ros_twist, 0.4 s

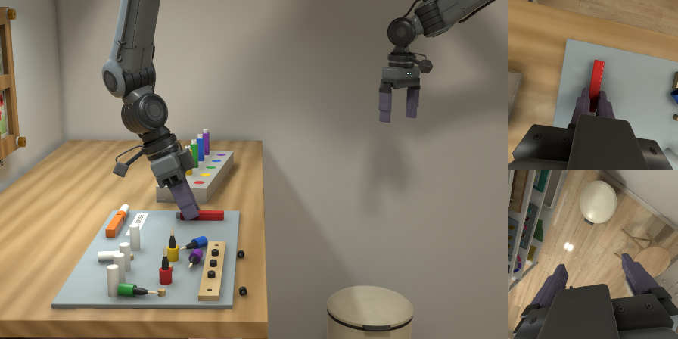R 80 -250 139, 0 0 -100, -17 -99 0, 94. L 164 408 26, -31 -25 -92, -65 76 1, 16. Base. Camera -761 1309 437, 63 -74 -25, -76 -65 0

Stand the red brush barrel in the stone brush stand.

right_twist: {linear: {x: 0.000, y: 0.000, z: 0.000}, angular: {x: 0.00, y: 0.00, z: 0.00}}
right_gripper: {position: 0.094}
left_twist: {linear: {x: 0.004, y: -0.001, z: 0.050}, angular: {x: 0.05, y: -0.05, z: 0.22}}
left_gripper: {position: 0.011}
cmd_vel: {linear: {x: 0.000, y: 0.000}, angular: {z: 0.000}}
